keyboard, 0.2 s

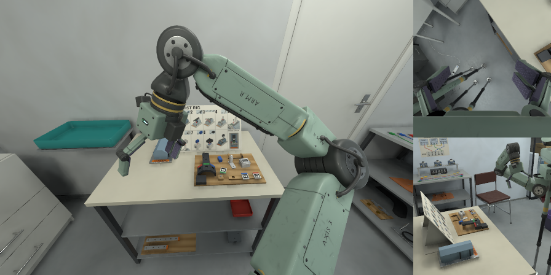R -137 230 254, -39 92 -6, 53 28 80, 120. Base. Camera 1360, 0 53 85, 100 0 0

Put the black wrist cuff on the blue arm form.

B 21 5 3.2
